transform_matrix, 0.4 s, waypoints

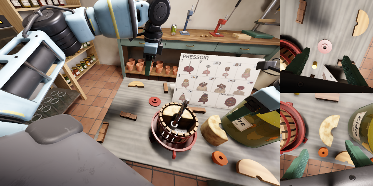R 531 -170 214, 9 9 -99, 70 -72 0, 79. L 581 206 249, -2 6 -100, 94 34 0, 70. Base. Head 30 45. Camera 215 41 482, 61 35 -71, 50 -87 0
right matrix: 0.713 0.696 0.090 0.531 0.690 -0.718 0.086 -0.170 0.125 0.001 -0.992 0.214; gripper: 0.079
left matrix: -0.335 0.942 -0.020 0.581 0.940 0.336 0.055 0.206 0.059 -0.001 -0.998 0.249; gripper: 0.070
base: 0.000 0.000 0.000
head: 0.525 0.786

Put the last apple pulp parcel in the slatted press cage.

right matrix: 0.947 0.276 0.164 0.533 0.272 -0.961 0.047 -0.165 0.171 0.000 -0.985 0.127
left matrix: -0.339 0.941 -0.002 0.495 0.941 0.339 0.002 0.325 0.002 -0.001 -1.000 0.230
